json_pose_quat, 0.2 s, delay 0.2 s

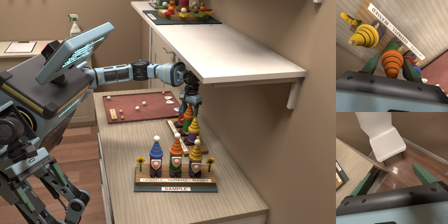R 367 -471 267, 55 -14 -82, -25 -97 0, 110. L 627 365 134, 0 0 -100, -85 53 0, 67. Base. Camera 840 -1062 920, -20 86 -48, 97 25 5
{"right": {"position": [0.367, -0.471, 0.267], "rotation": [0.038, 0.947, -0.120, 0.297], "gripper": 0.110}, "left": {"position": [0.627, 0.365, 0.134], "rotation": [0.001, -0.482, 0.876, 0.001], "gripper": 0.067}, "base": [0.000, 0.000, 0.000]}

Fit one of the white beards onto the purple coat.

{"left": {"position": [0.627, 0.365, 0.148]}}
